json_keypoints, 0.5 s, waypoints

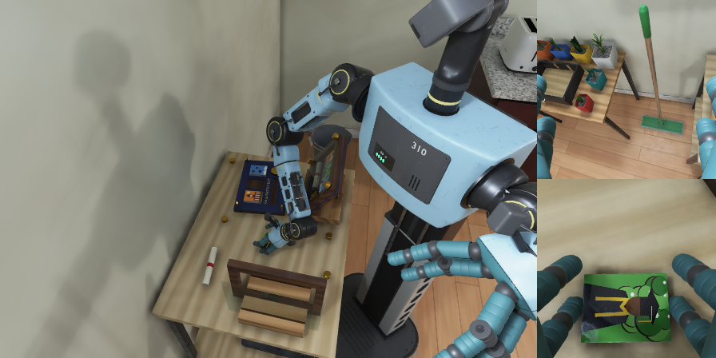R 315 -283 28, 31 -57 -77, -88 -48 0, 65, tips 19 -40 131, 19 41 132, -19 41 131, -19 -43 131. L 415 290 706, 77 -26 -58, -47 -85 -24, 112, tips 19 66 131, 19 -66 131, -19 -66 131, -19 66 131. Base. Camera 635 346 1089, -33 -60 -73, -87 49 -2
{"right": {"points": [278.4, -214.9, 119.8, 352.5, -262.4, 27.9, 278.0, -303.0, 28.0], "thumb": [18.6, -39.9, 131.1], "index": [18.6, 41.1, 131.5], "middle": [-18.6, 41.4, 131.1], "ring": [-18.6, -42.7, 131.3]}, "left": {"points": [322.2, 321.2, 776.1, 383.8, 233.8, 690.6, 445.3, 346.1, 721.7], "thumb": [18.6, 66.1, 131.0], "index": [18.6, -66.2, 131.0], "middle": [-18.6, -66.2, 131.0], "ring": [-18.6, 66.2, 131.0]}, "base": [0.0, 0.0, 0.000]}

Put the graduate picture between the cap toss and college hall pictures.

{"right": {"points": [278.3, -214.5, 119.8, 351.1, -262.7, 27.8, 279.0, -301.9, 28.0], "thumb": [18.6, -39.4, 130.9], "index": [18.6, 39.2, 131.4], "middle": [-18.6, 39.0, 131.2], "ring": [-18.6, -39.0, 131.2]}, "left": {"points": [322.0, 321.1, 776.1, 383.7, 233.8, 690.6, 445.1, 346.1, 721.8]}}
